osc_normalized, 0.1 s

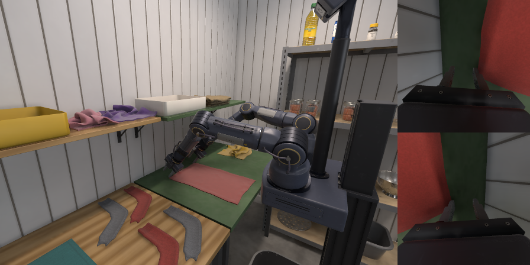R 736 -110 35, 60 0 -80, 80 0 60, 44. L 736 141 35, 60 0 -80, -80 0 -60, 44. Base. Camera -37 904 585, 56 -79 -27, -82 -58 1

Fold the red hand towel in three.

[-0.043, 0.000, 0.030, -0.009, -0.015, 0.001, 0.21, -0.043, -0.001, 0.030, 0.008, -0.024, 0.000, 0.21, 0.000, 0.000, 0.000]
